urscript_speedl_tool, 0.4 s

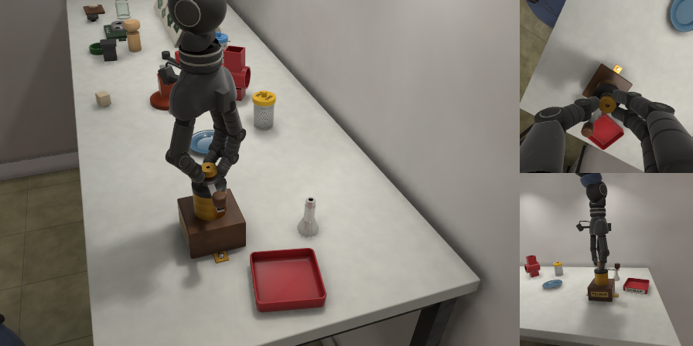R -79 464 643, 0 100 0, 66 0 75, 18, tips 0 -22 176, 15 19 177, -15 19 177. Base. Camera 618, 1 59 80, 100 -2 0

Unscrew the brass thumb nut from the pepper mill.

speedl(in_tool([-0.003, 0.001, -0.001, 0.00, 0.01, -1.79]), a=5)
rq_move(249)
set_thumb([0.000, -0.005, 0.001])
set_index([0.000, 0.006, 0.003])
set_middle([0.000, 0.007, 0.003])
set_base([0.000, 0.000, 0.000])
